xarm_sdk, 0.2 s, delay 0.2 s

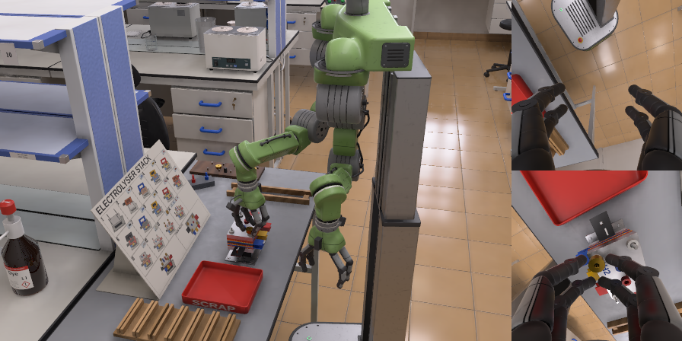R 330 120 120, -4 -6 -100, 82 -58 0, 27, tips 18 -22 147, 18 21 147, -18 9 143, -18 -10 143. L 113 348 131, 0 0 -100, -83 56 0, 93, tips 18 54 147, 18 -54 147, -18 -55 146, -18 55 147. Base. Camera 180 1517 1076, 8 -88 -48, -100 -8 -4
right.set_servo_cartesian([330.3, 120.4, 119.5, 179.9, 4.1, 54.6])
right.set_gripper_position(179)
right.move_thumb(18.1, -21.7, 147.0)
right.move_index(18.4, 20.8, 147.0)
right.move_middle(-18.4, 9.0, 143.0)
right.move_ring(-18.4, -9.6, 143.3)
left.set_servo_cartesian([113.0, 347.6, 130.9, 180.0, -0.1, -123.9])
left.set_gripper_position(624)
left.move_thumb(18.4, 54.2, 146.6)
left.move_index(18.4, -54.4, 146.7)
left.move_middle(-18.4, -54.6, 146.5)
left.move_ring(-18.4, 54.8, 146.5)
base.move(0.0, 0.0, 0.0)

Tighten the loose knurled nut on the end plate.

right.set_servo_cartesian([341.1, 119.9, 119.9, 180.0, 4.2, 110.4])
right.set_gripper_position(180)
right.move_thumb(18.1, -20.9, 147.0)
right.move_index(18.4, 21.3, 146.9)
right.move_middle(-18.4, 20.1, 146.4)
right.move_ring(-18.4, -19.5, 146.4)
left.set_servo_cartesian([113.2, 347.8, 130.8, 179.9, 0.0, -123.9])
left.set_gripper_position(626)
left.move_thumb(18.4, 54.1, 146.6)
left.move_index(18.4, -54.9, 146.6)
left.move_middle(-18.4, -55.1, 146.4)
left.move_ring(-18.4, 55.5, 146.4)
base.move(0.1, 0.0, 0.0)
